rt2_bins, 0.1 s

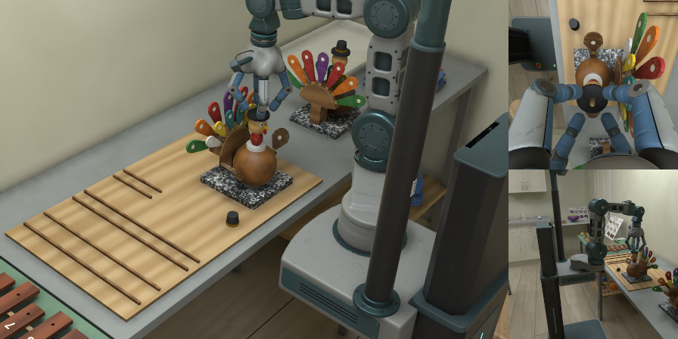R 445 -88 242, -1 0 -100, 72 -70 0, 47, tips 0 -35 157, 33 0 157, 0 31 157, -32 0 157. Base. Camera -515 1151 1114, 51 -66 -56, -76 -64 6

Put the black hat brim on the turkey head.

0 127 130 136 128 128 128 155 128 128 128 127 128 128 128 128 128 130 128 128 128 128 128
